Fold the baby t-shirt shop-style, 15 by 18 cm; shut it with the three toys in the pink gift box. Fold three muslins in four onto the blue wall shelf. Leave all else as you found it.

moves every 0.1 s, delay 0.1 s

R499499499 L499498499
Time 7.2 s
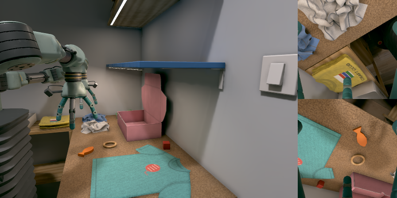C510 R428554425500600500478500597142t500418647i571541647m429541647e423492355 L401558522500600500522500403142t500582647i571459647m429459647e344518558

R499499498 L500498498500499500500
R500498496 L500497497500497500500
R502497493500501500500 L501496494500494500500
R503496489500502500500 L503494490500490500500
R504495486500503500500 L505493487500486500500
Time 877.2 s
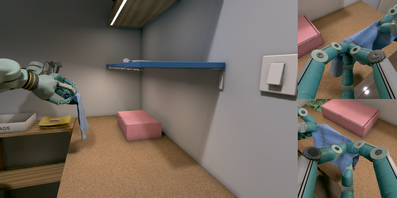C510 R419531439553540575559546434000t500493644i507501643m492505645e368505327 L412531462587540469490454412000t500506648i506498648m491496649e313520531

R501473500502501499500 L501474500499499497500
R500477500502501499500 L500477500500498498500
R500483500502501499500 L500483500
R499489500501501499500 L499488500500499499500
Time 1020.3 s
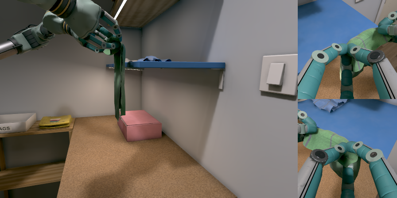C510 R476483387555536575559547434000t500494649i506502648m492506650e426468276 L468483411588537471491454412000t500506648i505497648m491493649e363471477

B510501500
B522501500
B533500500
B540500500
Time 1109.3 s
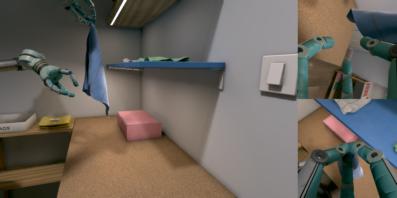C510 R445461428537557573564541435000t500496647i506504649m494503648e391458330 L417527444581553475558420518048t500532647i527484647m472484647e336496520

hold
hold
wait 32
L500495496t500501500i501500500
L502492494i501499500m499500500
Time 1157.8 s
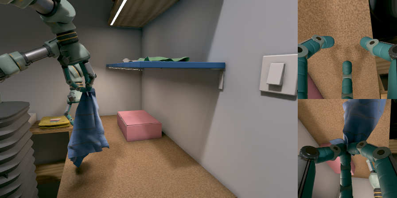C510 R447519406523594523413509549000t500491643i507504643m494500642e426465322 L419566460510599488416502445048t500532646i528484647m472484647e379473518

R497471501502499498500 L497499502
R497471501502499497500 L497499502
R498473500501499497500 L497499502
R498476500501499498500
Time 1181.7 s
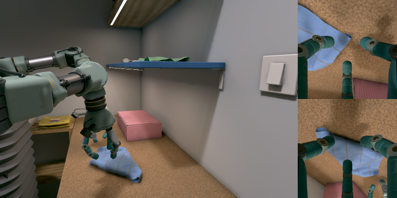C510 R466569387512598514420501560047t500468647i527516646m473516646e435516313 L441581450502600498411503545048t500532646i528484647m472484647e400490500

hold
hold
hold
R502503503499501501500 L500498496500498500500i499500500
R505508506498502501500t500501500i499499500m501499500 L501498490500495500500t500499500i498501499m502501499
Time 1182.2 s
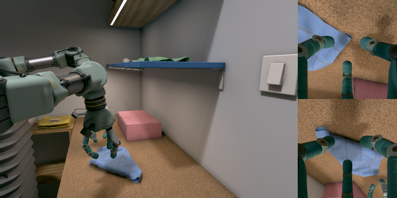C510 R466569388512598514420501560047t500468647i527516646m473516646e435516313 L441581450502600498411503545048t500532646i528484647m472484647e400490500

R510515511498503501500 L503497482500490500500i499500500m501501500
R514518514497505501500 L505497476500487500500i499500500
R517519516497506502500 L506497471499485500500t500496499i495503499m505503499
R517516517497506502500 L506498470499484500500t500500501i499500500m501500500
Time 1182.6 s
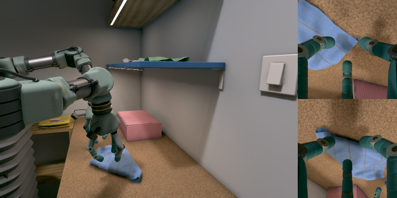C510 R470575392510599510423501564045t500469647i526515646m474515646e438519322 L443581443502600499406502533046t500531646i527484647m473484647e403490493

R518512517497505502500t500504499i495497499m505497499 L505499470500483500500t500497499i495503498m505503498
R518509517496505502500t500501500i500500501m500500501 L505499469500483501500t500501500i500500501m500501500
R518507517496505502500t500504499i496498499m504498499 L506500469500484501500t500499500m499500500
R517505516497505502500t500499500i501501500m499501500 L506501470500484501500t500501501i502499501m498499501
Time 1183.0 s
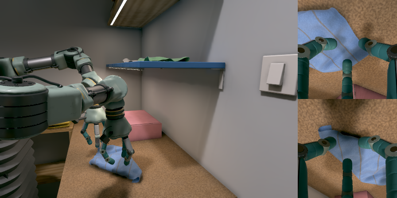C510 R477580397508600506427502569040t500472646i524514646m476514646e441520330 L445581432502600499401502514039t500529646i523486646m477487646e406492485

R514502513498504501500 L504502476501487501500
R510500510498503500500t500498501 L503502483501491501500
R504499506499502500500 L501500492500495500500
L499499497
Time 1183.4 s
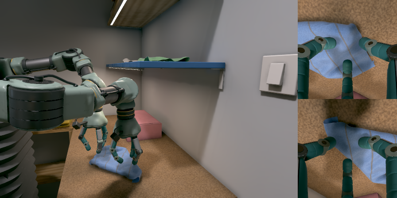C510 R483582402505600501432503573042t500471646i525515646m475515646e444520341 L448582422500600500400500496042t500530647i525485647m475486646e409495474

R499498501
hold
hold
R499504502499500501500t500503499i498499500m502499500 L502504501
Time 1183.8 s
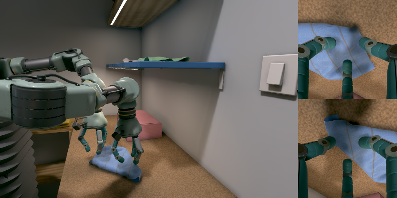C510 R483582403505600501432503573042t500470647i525515646m475515646e444520341 L448582422500600500400500495042t500530647i525485647m475486646e409495474

R500510505499500503500t500506498i494496498m506496498 L505510502
R500514506499500504500t500502500i499499500m501499500 L506514502
R500514505t500506499i494496498m506496498 L504515501
R499514503500500501500t500498501i502501501m498501501 L502514500
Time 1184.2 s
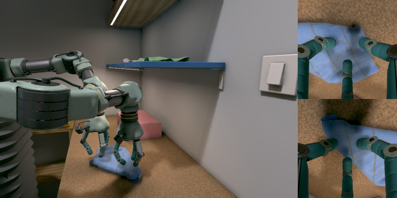C510 R484586404501600500432501573035t500474646i522513645m478513645e444522344 L450586422500600500400500494042t500530647i525485647m475486646e410497474

R499514502500500501500 L500514500
R499514501 L499514500
R499513501 L499514501
R498509501 L499509501
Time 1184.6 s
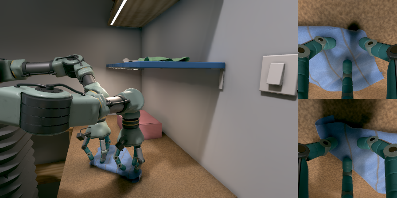C510 R484592405500600501432500573037t500473646i523513646m477513646e444525346 L450592422500600500400500495042t500530647i525485647m475486646e411502472

hold
hold
R499498500
hold
hold
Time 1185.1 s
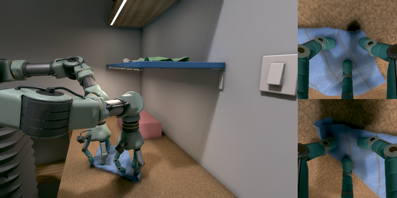C510 R484594405500600500432500573038t500473647i523513646m477513646e444527346 L450594422500600500400500495042t500530647i525485647m475486646e411504472

L499500501
R498500500 L499501501
R498501500 L498502501
R498502500 L498502500
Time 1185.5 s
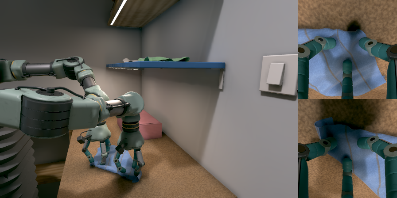C510 R484594405500600501432500573038t500473647i523513646m477513646e444527346 L451594422500600500400500495042t500530647i525485647m475486646e411504472

R499502501 L498502500
R499502501m499500501 L499502500
R499498500m499500501 L499499501
hold
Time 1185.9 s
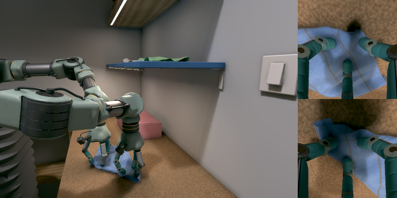C510 R484595405500600501432500573037t500473646i523513646m477514646e444527347 L451595422500600500400500495042t500530647i525485646m475486646e411505472

hold
L498499500
Rm498500500
hold
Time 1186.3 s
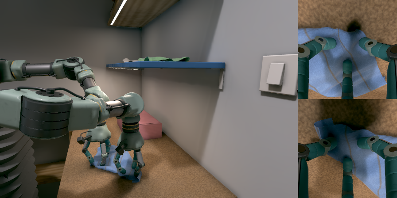C510 R484595405500600501432500573038t500473646i523513646m477514647e444527346 L451595422500600500400500495042t500530647i525486646m475486646e411504472

Li501500501
R499501501m498500501 L498500500
R499502501 L498502501
R498503501 L498504501i502500500
R498504500 L499505501
hold
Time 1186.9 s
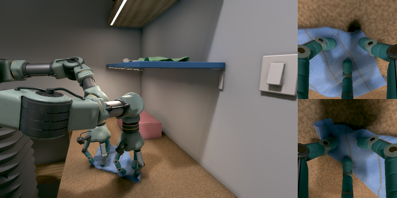C510 R484595405501600501432500573038t500473646i523513646m477513646e444527347 L450595422501600499400501495042t500529647i525485646m475485646e411505472

R499504500t500502500i499500501m500499501 L499504501t500498500i500501501m501501500
Rt500504499i496498499m505497499 L499504500t500495499i496503499m505503499
R498504501t500509497i490494496m511494496 Lt500491497i491506496m510506496
Rt500511496i487492494m513492494 Lt500488496i487508495m514508495
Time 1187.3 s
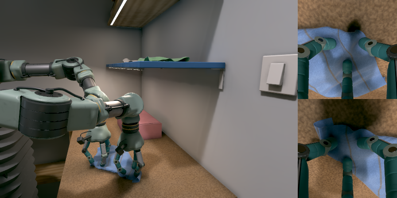C510 R484595405501600501432500573035t500474646i522513646m478513646e444528347 L451595422500600499400500495041t500529647i524486646m476486646e411505472

R497504500i490494496m510494496 Li488507495
Rt500504500i495497499m504497499 L500501501t500493498m507504497
R496502501t500500501i501501501m499500501 L500501501t500497500i498501500m502501500
Rt500498502i503502502m497502502 L500501501t500500502i502499503m498499502
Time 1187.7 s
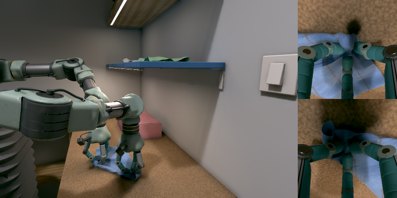C510 R484596405501600500432500573011t500484643i510506642m490506642e443528347 L450596422500600500400500495014t500518643i512493641m488493642e411505472

R496503501t500498502i504503503m496502503 L500502501t500502502i504498504m496498503
R497504501t500497502i504502503m496502503 Lt500503502i504498503m496498503
Ri504502502m496502502 Lm497498502
Lt500503502i504498502m496498502
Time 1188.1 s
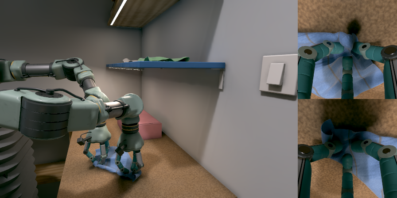C510 R484596405501600500432501573016t500483644i514508644m487508644e443528347 L451596422500600500400500495016t500517644i513493643m487493643e411506471

Rt500497502 L500504501i504497502m496497502
Ri504502502m496502502 Lt500504502i505497502m495497502
Rt500496502i505503502m495503502 L500504500t500505503i506496503m494496503
Rt500495502i505503502m494503502 L500503500t500507503i507496503m493496503
R497504501t500496502i504503502m495503502 Lt500505503i505496503m494496503
Rt500496503m495503503 Lt500506503i506496503m494496503
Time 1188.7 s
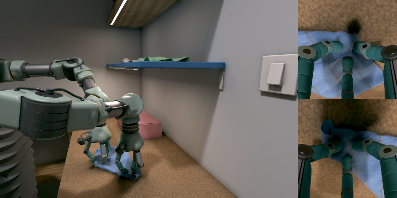C510 R484595405501600500432500573020t500482644i516509645m485509644e443528347 L451595422500600500400500495021t500519645i516491645m484491645e411506471

Rt500497503m497502503 L499504500t500504502i504497502m496497502
R496504501t500501500i497499499m502499499 L500504500t500500501i499500500m501500500
Rt500506498i489494496m509495496 Lt500496499i494503498m506503498
Rt500511495i484490492m515492492 L500503499t500492497i489506495m511506495
R496504501t500512494i485491491m515492492 Lt500488495i486508493m514508493
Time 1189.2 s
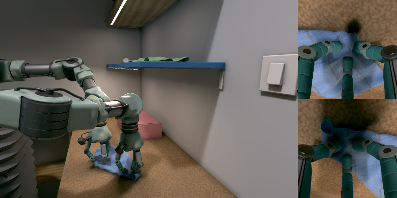C510 R483595405501600500432501573016t500482645i513508644m487507644e444528347 L451595422500600500400500495020t500519645i515492645m485491645e411506471

R496503501t500512495i487492492m513493493 L501502500t500487495i486508492m515508492
R496502501t500507498i492495496m508495496 Lt500492497i491505495m510505495
R496503501t500506498i494496497m506496497 L500501500t500495498i493503497m507503497
Rt500505499i495497498m504497498 L500502500t500497500i496502499m504502499
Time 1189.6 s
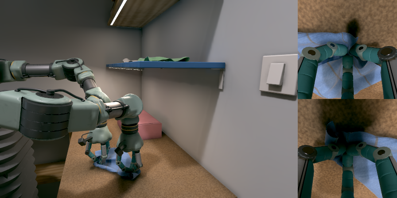C510 R483596405501600500432500573000t500489643i505504641m495504641e443528347 L452596421500600500400500495004t500512643i508496641m492496642e411506471

Rt500503500i498499500m502499500 L500503500t500499500i498500500m501500500
Rt500500501i501500501m499500501 Lt500501501i500499501m499499501
Rt500499501i502501501m498501502 Lt500501502i502499502m498498502
R497505501t500499501i502501501m497501502 Li501499501m499499501
Rt500498502i502501502m497501502 Lt500500501i500500501m500500501
Rt500494503i505503503m495503503 L500504500t500499500i498501499m502501499
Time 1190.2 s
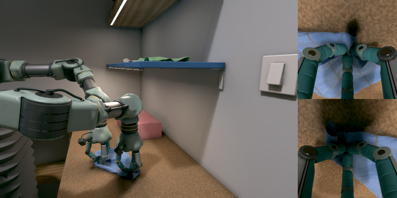C510 R483596405501600500432501573004t500489643i508505643m492505643e443528347 L452596421500600500400500495006t500512644i509495643m491495643e411506470

Rt500498502i500500501m500500501 Lt500496499i495503498m505503498
R496505501t500502500i495497498m505497498 L501504500
Rt500504499i493496497m507496497 L501503500
R497504501t500505498i493496496m507496496 Lt500495498i494504497m506503497
R496504501t500507497i493496495m508495495 Lt500492496i490506494m510505494
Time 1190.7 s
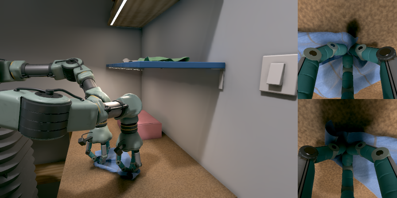C510 R483596405501600500432501573001t500489644i506503643m494504643e443528347 L452596421500600500400500495004t500511644i508495643m492496643e411506470

Rt500508497i491495494m509494494 L501503500t500490495i488507492m513506492
R496505501t500512494i487492490m514492490 Lt500485492i482510487m518510487
R496504501t500514493i484490488m516490488 L501503499t500483491i480511485m520511485
R495504501t500517491i480488484m520488484 Lt500483490i479512484m521511484
Rt500517490m520487483 L501503500
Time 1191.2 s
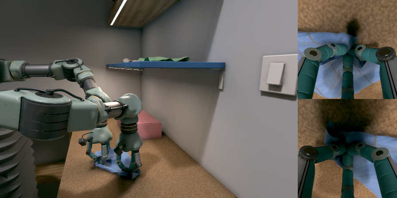C510 R483596406501600500432501573000t500489644i505504643m495504643e443528347 L452596421500600500400500495003t500510643i508496643m492496643e411506470

R495505501t500517490 L501503500
hold
R495504502 L501502500
Rt500517490 L501503500
hold
R496505501
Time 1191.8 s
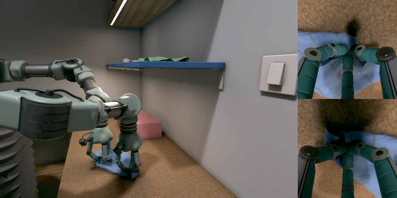C510 R482596406501600500432501573000t500490643i505504643m495504643e443528347 L453596421500600500400500495002t500510643i508496643m492496643e411506469

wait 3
R496503501 L500501500
R496501501 L500498500
R496497501 L500495500
R497493501 L500491500
R497488500i480487483 L499488500
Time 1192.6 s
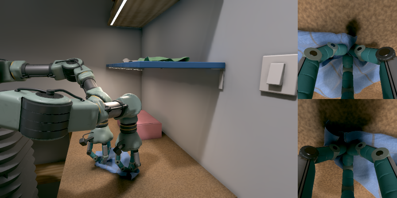C510 R482596406501600500432500573000t500490643i505504643m495504643e443528347 L453595420500600500400500495002t500510643i508496643m492496643e411506469

R497486500 L497487500
R497486500 L497488499
R497487500 L497489499
R497487499 L498490499
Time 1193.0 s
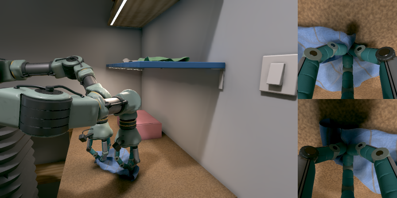C510 R481591406500600501432500573000t500490643i505504643m495504643e444525346 L453591420500600500400500495002t500510643i508496643m492496643e411502470

R497488499 L497491499
R498490499 L497492499
R498492499 L497494499
hold
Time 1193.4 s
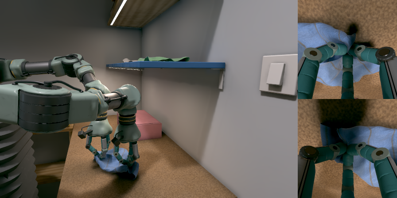C510 R481588405500600501432500573000t500490643i505504643m495504643e444523345 L453588419500600500400500495002t500510643i508496643m492496643e411501470

L499498500
hold
hold
hold
R497496501500499499500 L497497500
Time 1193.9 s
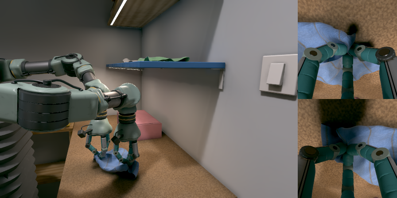C510 R481587405500600501432500573000t500490643i505504643m495504643e444523344 L453588419500600500400500495002t500510643i508496643m492496643e411500470

R496494501 L495495498499499500500
R495490500502498498500 L492492496498498499500
R494486499503498497500 L490489494498497499500
R492482499504497495500 L488486492498496498500
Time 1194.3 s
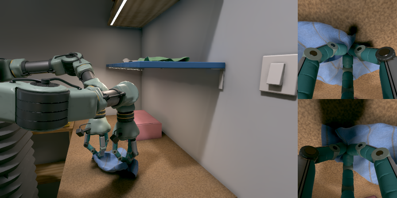C510 R480585405502600502431500572000t500490643i505504643m495504643e444522343 L451586418501600498400501493002t500510643i508496643m492496643e411499470

R492479500505496495500 L487484490497496498500
R492478500505496495500 L487483490496496498500
R493478500504496496500 L489483491497495499500
R493478501504497496500 L490484492497495499500
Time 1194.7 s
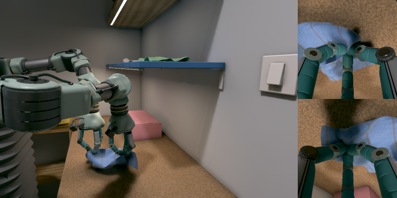C510 R477578405508599508427500569000t500490643i505504643m495504643e443520337 L447580414503600494401503488002t500510643i508496643m492496643e410495472

R494477501504497496500m520487483 L492484491497495499500
R494477501503497496500 L492484491497495499500
R495477501503496497500 L493484491498495499500
R495477502503496497500 L493483491498495499500
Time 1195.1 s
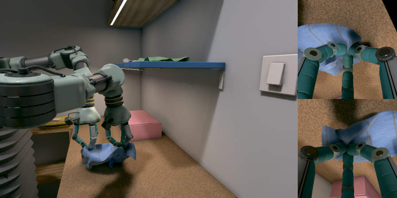C510 R476569405513598513424501566000t500490643i505504643m495504643e442517332 L444575410505600491402503481002t500510643i508496643m492496643e409492473

R495477501503497497500 L494483492498495499500
R496476501503497496500 L494484492498495499500
R496476501503497496500 L495483493498495499500
R496476502502497496500 L496483493498495499500
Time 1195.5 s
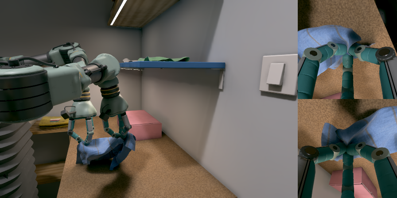C510 R474560406517597519421502562000t500490643i505504643m495504643e441512329 L442568407507599489404504473002t500510643i508496643m492496643e408487473

R497477502502497497500 L496483493498495499500
R498477502502497497500 L496483494497496499500
R498477502502497497500 L496483494497496499500
R497476502502497496500 L497483495498495500500
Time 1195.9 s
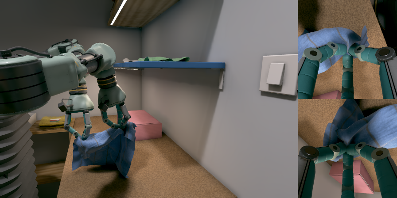C510 R474552406520596522419504559000t500490643i505504643m495504643e441509328 L441563404509599487405504468002t500510643i508496643m492496643e407484473

R497477503502497497500 L497483494498495500500
R498477503502497497500 L497483494498495500500
R498477503501497497500 L497483495498496499500
R498479503501498497500 L498484496498496499500
